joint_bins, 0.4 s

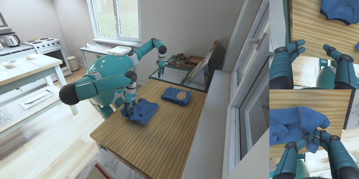R joints 132 88 -85 129 -73 94 -20, 403 -251 136, 1 -14 -99, -2 -99 14, 0, tips 0 -9 144, 12 4 146, -12 3 145. L joints 124 107 -77 135 -68 90 -26, 361 306 136, 0 0 -100, 15 -99 0, 50, tips 0 34 145, 12 -33 147, -12 -33 147. Torso joints 346. Base. Camera 760 -693 687, -48 68 -56, 83 55 -5

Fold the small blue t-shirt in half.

140 92 132 118 137 146 156 0 128 128 128 128 128 128 128 128 128 128 128 128 128 128 128 128 101 128 128 128 128 128 128 128 128 128 128 128 128 128
